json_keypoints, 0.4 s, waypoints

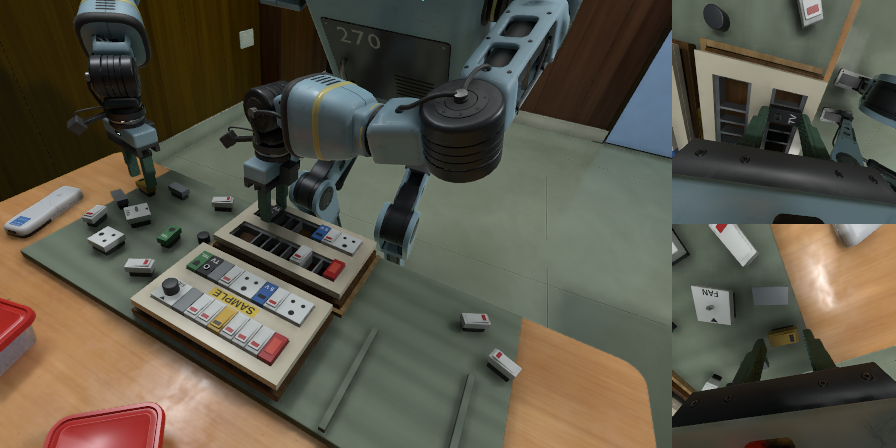R 435 -381 63, 0 0 -100, -16 -99 0, 52. L 382 -78 72, 0 0 -100, -100 0 0, 42. Base. Camera 869 272 519, -72 -31 -62, -47 88 9
{"right": {"points": [434.7, -381.0, 182.8, 440.9, -345.8, 62.7, 429.1, -416.6, 62.8]}, "left": {"points": [381.7, -78.5, 191.6, 351.2, -78.3, 71.5, 413.0, -78.4, 71.6]}, "base": [0.0, 0.0, 0.000]}

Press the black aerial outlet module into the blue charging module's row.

{"right": {"points": [434.4, -380.4, 171.4, 438.6, -355.7, 51.3, 430.3, -405.8, 51.5]}, "left": {"points": [382.1, -77.8, 191.6, 343.8, -78.3, 71.5, 420.6, -78.0, 71.6]}, "base": [-0.3, 0.3, 0.000]}
